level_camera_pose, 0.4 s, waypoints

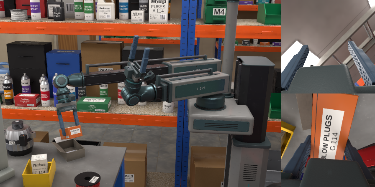R -319 629 1430, 22 92 -32, 82 0 57, 59. L 3 189 1215, 18 -93 -33, 43 38 -82, 80. Camera 817, 0 30 96, 100 -1 0
R420657608522592468582500557059 L501547554518407467543538418080

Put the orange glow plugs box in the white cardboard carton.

R421657609522592467583500556052
